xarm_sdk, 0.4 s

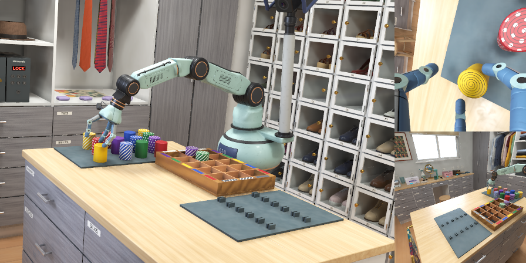R 782 26 101, 42 -11 -90, -87 24 -43, 76, tips 0 -46 147, 40 23 146, -40 23 147. Base. Camera 1680 1922 601, -58 -79 -20, -81 57 10
arm.set_servo_cartesian([782.0, 26.4, 100.7, -154.4, 0.2, -105.2])
arm.set_gripper_position(455)
arm.move_thumb(0.0, -46.4, 146.8)
arm.move_index(39.8, 23.0, 146.5)
arm.move_middle(-39.6, 23.1, 146.6)
base.move(0.0, 0.0, 0.0)

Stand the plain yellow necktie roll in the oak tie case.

arm.set_servo_cartesian([783.0, 26.0, 82.3, -154.3, 0.2, -105.2])
arm.set_gripper_position(394)
arm.move_thumb(0.0, -41.4, 146.8)
arm.move_index(35.8, 21.0, 146.5)
arm.move_middle(-35.6, 20.1, 146.6)
base.move(0.1, 0.0, 0.0)
